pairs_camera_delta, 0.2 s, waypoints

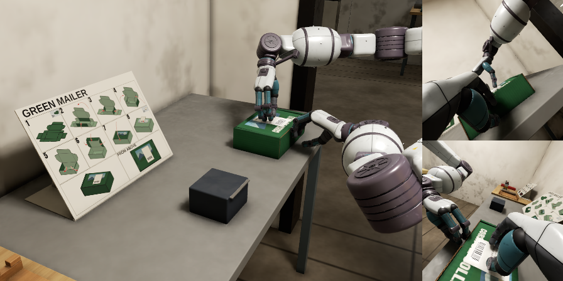R 208 -92 1391, 18 96 22, -50 28 -82, 30, tips 18 32 153, 30 83 154, 6 83 154. L 305 -10 1336, -50 47 73, 53 83 -17, 22, tips 21 -37 153, 30 -79 155, 6 -78 154. Base. Camera 596, 0 -91 -42

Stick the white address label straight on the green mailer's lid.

R: position x=+18 y=+12 z=-6 rotation rx=-1.0 ry=+0.3 rz=-0.4 grip=+4 thumb thumb_x=+7 thumb_y=-3 thumb_z=+2 index index_x=+0 index_y=+0 index_z=+0 middle middle_x=+0 middle_y=+0 middle_z=+0 | L: position x=-1 y=+1 z=+1 rotation rx=-0.2 ry=+0.1 rz=-0.2 grip=+1 thumb thumb_x=+0 thumb_y=+0 thumb_z=+0 middle middle_x=+0 middle_y=-3 middle_z=+1 | base forward=+0 left=+0 turn_left=+0.0
